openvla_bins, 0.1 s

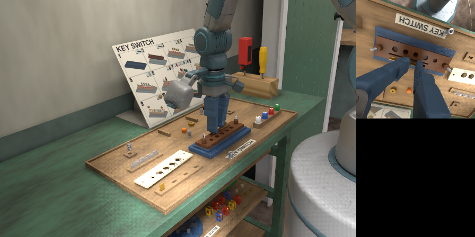R 103 26 898, 5 92 39, -68 32 -66, 15. Camera 442, -6 -91 -40

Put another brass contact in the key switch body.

127 124 126 128 128 128 72
